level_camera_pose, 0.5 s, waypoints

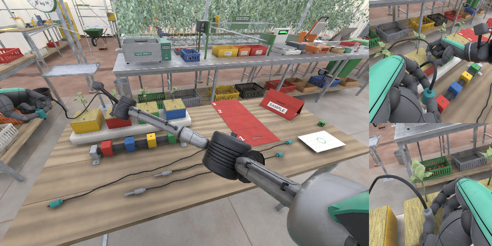R -302 363 515, -69 68 22, 24 -7 97, 3, tips 19 34 107, 19 58 108, 6 45 63, -10 44 56, -22 42 51. L -420 261 340, 73 66 -16, -24 3 -97, 5, tips 17 -33 106, 18 -60 107, 6 -45 62, -11 -43 55, -22 -42 51. Base. Head -16 35. Camera 1353, 1 64 77, 100 -2 0
R424591379431568522524493597003t500500500i500500500m500500500r500500500l500500500 L395565335573566484476503403005t500500500i500500500m500500500r500500500l500500500 B500500500 E500500

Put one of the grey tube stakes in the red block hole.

R424590379431569522524493597000t500507496i501493496r500500499 L395565335573566484476503403000t500496498i501507496l501501500
